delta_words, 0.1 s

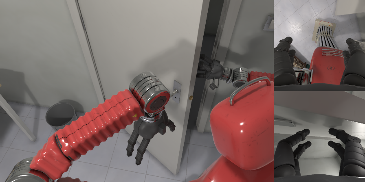R 172 793 768, -95 -21 24, 14 -95 -28, 45, tips 18 -31 147, 18 31 146, -18 31 146, -18 -30 146. L -2 678 345, 0 100 0, 71 0 70, 126, tips 18 74 147, 18 -74 147, -18 -74 147, -18 74 147. Camera 1931, -5 78 62, 100 7 0

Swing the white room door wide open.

R left 46 up 4 near 34 tipaway 1 ccw 6 tipright 1 open 1i500501500m500500500r500499500 L right 0
